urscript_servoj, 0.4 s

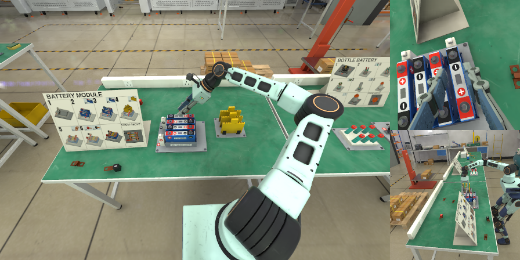R joints 48 84 90 97 124 -59 -48, 554 178 952, 2 64 -77, 100 -3 0, 31. Torso joints 359. Base. Camera -5 132 1488, 62 -3 -78, -4 -100 0
servoj([0.8395, 1.4685, 1.5642, 1.6980, 2.1651, -1.0349, -0.8293])
rq_move(199)
set_torso([0.359])
set_base([0.000, 0.000, 0.0000])

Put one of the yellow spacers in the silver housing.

servoj([0.9802, 1.4040, 1.5702, 1.8202, 2.1436, -0.9136, -0.6457])
set_base([0.000, 0.000, -0.0001])
